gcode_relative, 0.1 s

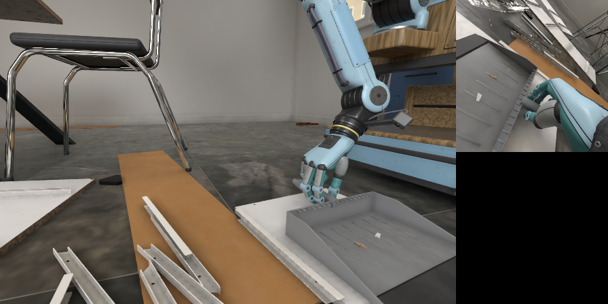R 723 159 59, -3 0 -100, 99 12 -3, 16, tips 16 37 124, 23 68 124, 3 68 123, -9 31 80, -21 42 97. Camera 1074 550 262, -30 -93 -21, -95 30 0

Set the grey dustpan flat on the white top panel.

G91 G1 X0.0 Y0.0 Z0.0 A0.0 B0.0 C0.0 S1.4
M100 (thumb) -0.7 -19.5 4.7
M100 (index) 0.0 9.6 1.8
M100 (middle) -0.4 9.2 1.8
M100 (little) 1.6 -3.5 -3.2
